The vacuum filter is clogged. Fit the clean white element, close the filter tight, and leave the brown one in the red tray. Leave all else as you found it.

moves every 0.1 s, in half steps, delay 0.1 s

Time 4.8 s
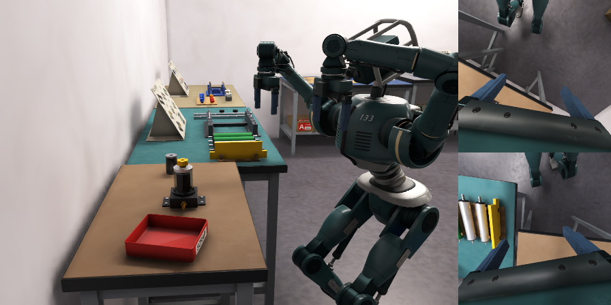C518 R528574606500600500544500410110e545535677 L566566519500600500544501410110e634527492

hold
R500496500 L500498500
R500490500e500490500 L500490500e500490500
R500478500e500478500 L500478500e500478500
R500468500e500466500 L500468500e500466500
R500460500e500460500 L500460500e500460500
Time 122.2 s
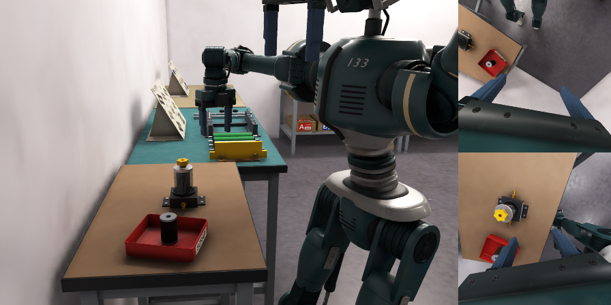C518 R485574528500600500585500553070e503528600 L521511413500600500544500410110e589472386

hold
hold
hold
hold
hold
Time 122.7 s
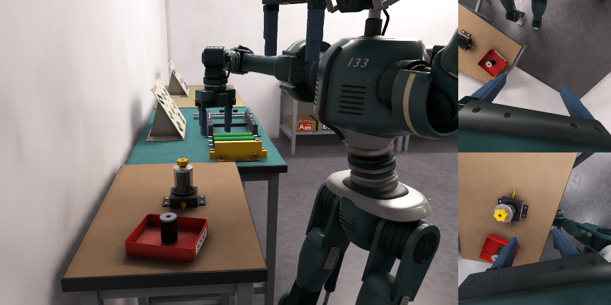C518 R485574528500600500585500553070e503528600 L521511413500600500544500410110e589472386

done
